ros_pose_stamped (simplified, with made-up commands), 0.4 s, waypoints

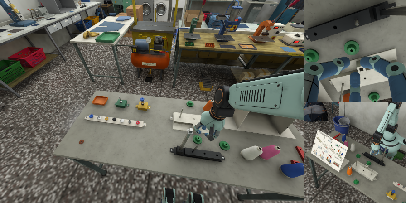R 340 8 966, 2 0 -100, 73 69 1, 21, tips 0 -19 147, 16 9 146, -16 9 146. Base. Camera 51 222 1483, 65 10 -76, 15 -99 0
pose: {position: {x: 0.3404, y: 0.0083, z: 0.9664}, orientation: {x: 0.397, y: 0.918, z: 0.003, w: 0.008}}
gripper: {position: 0.0209}
thumb: {thumb_x: 0.0000, thumb_y: -0.0186, thumb_z: 0.1466}
index: {index_x: 0.0160, index_y: 0.0089, index_z: 0.1462}
middle: {middle_x: -0.0161, middle_y: 0.0091, middle_z: 0.1462}
base: {forward: 0.0000, left: 0.0000, turn_left: 0.000}

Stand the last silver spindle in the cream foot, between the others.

pose: {position: {x: 0.2822, y: 0.0277, z: 0.9558}, orientation: {x: 0.278, y: 0.961, z: 0.001, w: 0.003}}
gripper: {position: 0.0211}
thumb: {thumb_x: 0.0000, thumb_y: -0.0183, thumb_z: 0.1466}
index: {index_x: 0.0158, index_y: 0.0086, index_z: 0.1462}
middle: {middle_x: -0.0159, middle_y: 0.0085, middle_z: 0.1462}
base: {forward: 0.0000, left: -0.0002, turn_left: 0.000}
